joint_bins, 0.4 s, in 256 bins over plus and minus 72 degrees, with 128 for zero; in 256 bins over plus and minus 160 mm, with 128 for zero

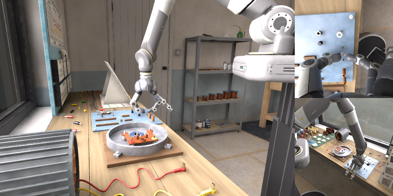R joints -2 47 -12 111 15 28 121, 550 -71 11, 0 0 -100, -90 -43 0, 14, tips 0 -20 157, 30 124 157, 0 18 160, -30 125 157. Torso joints 901. Base. Camera 339 792 286, 23 -95 -22, -97 -23 0

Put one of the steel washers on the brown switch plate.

129 130 129 127 129 127 128 24 128 128 128 128 128 128 128 128 128 128 128 128 128 128 128 128
